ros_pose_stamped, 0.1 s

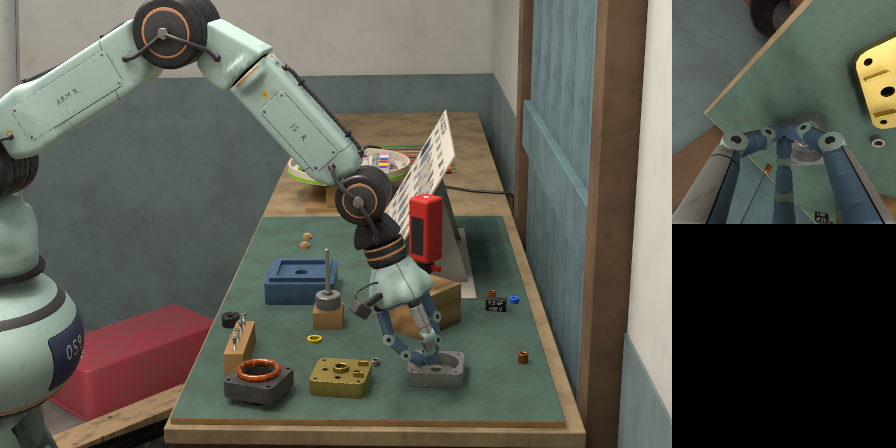R 646 -104 69, 35 -8 -94, -35 91 -20, 4, tips 0 -10 147, 9 5 147, -9 5 147. Base. Camera 616 -1483 693, -7 95 -29, 100 6 -2
pose: {position: {x: 0.6456, y: -0.1042, z: 0.0695}, orientation: {x: -0.194, y: 0.964, z: -0.073, w: 0.164}}
gripper: {position: 0.0039}
thumb: {thumb_x: 0.0000, thumb_y: -0.0099, thumb_z: 0.1466}
index: {index_x: 0.0086, index_y: 0.0051, index_z: 0.1465}
middle: {middle_x: -0.0087, middle_y: 0.0050, middle_z: 0.1467}
base: {forward: 0.0000, left: 0.0000, turn_left: 0.000}

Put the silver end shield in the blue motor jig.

pose: {position: {x: 0.6455, y: -0.1039, z: 0.0692}, orientation: {x: -0.193, y: 0.965, z: -0.072, w: 0.163}}
gripper: {position: 0.0040}
thumb: {thumb_x: 0.0000, thumb_y: -0.0097, thumb_z: 0.1459}
index: {index_x: 0.0091, index_y: 0.0056, index_z: 0.1471}
middle: {middle_x: -0.0089, middle_y: 0.0051, middle_z: 0.1464}
base: {forward: 0.0000, left: -0.0001, turn_left: 0.000}
